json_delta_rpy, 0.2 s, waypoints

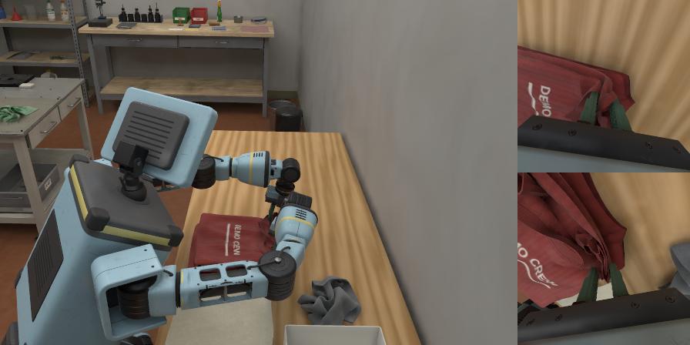R 558 -84 82, -22 12 -97, 65 -72 -24, 22. L 643 103 84, -22 10 -97, 85 -47 -24, 22. Base. Camera -40 -1058 1041, 41 77 -49, 89 -46 2

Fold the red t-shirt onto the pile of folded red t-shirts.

{"right": {"position": {"x": 0.3, "y": -0.3, "z": 2.0}, "rotation": {"roll": -0.2, "pitch": -0.2, "yaw": 0.0}}, "left": {"position": {"x": 0.0, "y": 0.0, "z": 2.0}, "rotation": {"roll": -0.2, "pitch": -0.2, "yaw": -0.2}}, "base": {"forward": -0.1, "left": 0.0, "turn_left": 0.0}}
